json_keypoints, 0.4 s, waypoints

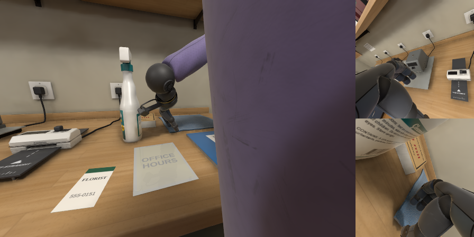R 444 -448 25, -25 -40 -88, 77 -64 7, 40, tips 16 13 105, 26 68 106, 7 68 106. L 499 -26 370, 0 0 -100, -100 0 0, 83, tips 17 11 104, 26 -92 107, 7 -92 107. Head -60 13. Camera 214 -82 154, 48 -84 -23, -87 -50 0
{"right": {"points": [473.9, -399.8, 131.0, 420.7, -428.7, 23.2, 466.8, -467.0, 27.4], "thumb": [16.2, 12.6, 105.3], "index": [26.3, 68.3, 106.0], "middle": [7.2, 68.3, 106.0]}, "left": {"points": [499.5, -25.8, 489.7, 448.0, -25.6, 369.8, 550.6, -25.5, 369.6], "thumb": [16.8, 10.8, 104.2], "index": [26.3, -91.8, 106.6], "middle": [7.2, -91.8, 106.6]}, "head": [-1.050, 0.231]}

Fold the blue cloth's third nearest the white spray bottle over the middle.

{"right": {"points": [473.7, -399.7, 120.5, 420.3, -428.5, 12.6, 466.5, -466.9, 16.8], "thumb": [16.4, 12.2, 105.3], "index": [26.3, 68.4, 106.0], "middle": [7.2, 68.4, 106.0]}, "left": {"points": [499.2, -25.8, 489.7, 447.8, -25.7, 369.8, 550.4, -25.6, 369.7]}}
